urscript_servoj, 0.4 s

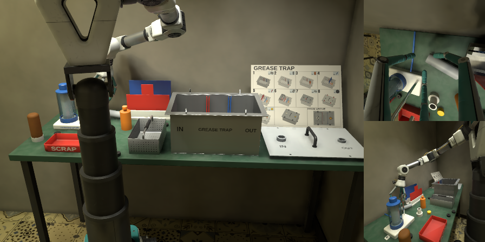R joints 66 25 -90 70 -108 56 -2, 614 1 88, 20 22 -96, -62 -73 -30, 58, tips 0 -35 200, 30 18 199, -30 18 199. Torso joints 481. Base. Camera -976 -82 610, 90 -19 -39, -21 -98 -1
servoj([1.1521, 0.4287, -1.5766, 1.2140, -1.8815, 0.9722, -0.0304])
rq_move(171)
set_thumb([0.000, -0.035, 0.200])
set_index([0.030, 0.018, 0.199])
set_middle([-0.030, 0.018, 0.199])
set_torso([0.481])
set_base([0.000, 0.000, 0.0000])

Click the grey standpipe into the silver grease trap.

servoj([1.1277, 0.4135, -1.5823, 1.1752, -1.8868, 0.9422, -0.0480])
set_thumb([0.000, -0.035, 0.199])
set_index([0.030, 0.018, 0.200])
set_middle([-0.030, 0.018, 0.200])
set_base([0.000, 0.000, 0.0002])
